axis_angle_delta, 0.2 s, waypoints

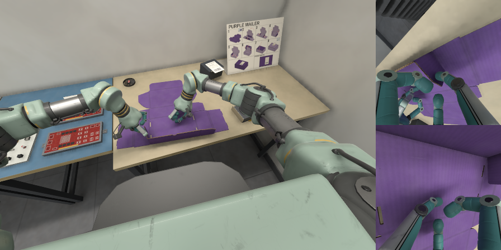R 547 -56 17, -16 40 -90, 47 84 28, 11, tips 0 2 147, 16 10 109, -17 9 108. L 484 109 71, 0 -25 -97, 2 97 -25, 10, tips 0 1 147, 16 -10 108, -16 -9 108. Base. Head -13 55. Camera 94 -15 627, 55 -13 -82, -22 -98 0

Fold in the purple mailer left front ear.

right position: -0.2 -0.1 -1.2; rotation: -0.47 -0.21 0.85 1.3; gripper: 2.3; thumb: 0.0 -2.2 0.8; index: 0.0 0.0 0.0; middle: 0.0 0.0 0.0
left position: -2.3 -4.6 0.4; rotation: -0.58 0.48 0.66 0.7; thumb: 0.0 -0.1 -0.1; index: 0.0 0.0 0.0; middle: 0.0 0.0 0.0
base: 0.0 0.0 0.0
head: 0.1 -0.1
